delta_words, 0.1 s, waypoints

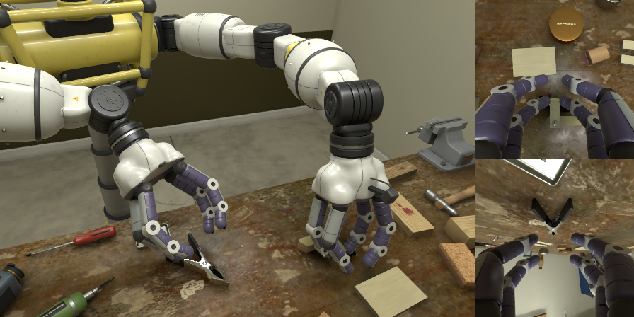R -71 536 453, 60 64 -48, 62 0 78, 76, tips 29 -50 234, 29 51 235, -29 50 235, -29 -51 235. L 270 570 440, 12 94 -32, -94 0 -35, 30, tips 29 28 234, 29 -28 234, -29 -23 234, -29 24 234. Camera 1534, 2 58 81, 100 -4 0

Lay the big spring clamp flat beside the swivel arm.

R right 2 down 4 near 3 tipaway 0 close 4t500505500i500494500m500494500r500506500 L left 1 close 1t500500500i500499500m500509497r500491497
